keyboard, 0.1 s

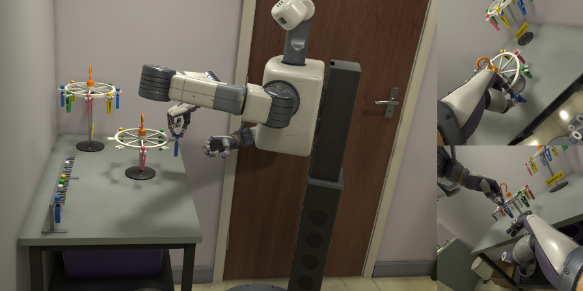R 56 675 1667, -7 20 -98, -98 -18 3, 44, tips 15 17 124, 24 76 125, 7 76 126, -10 40 66, -21 39 60. L -91 587 1607, 2 100 0, 100 -2 -7, 2, tips 16 -35 125, 15 -61 125, 7 -44 66, -10 -42 59, -22 -41 53. Base. Camera 748, 3 36 93, 100 -10 0

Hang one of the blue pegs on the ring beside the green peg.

R> x1 L> a4 x2
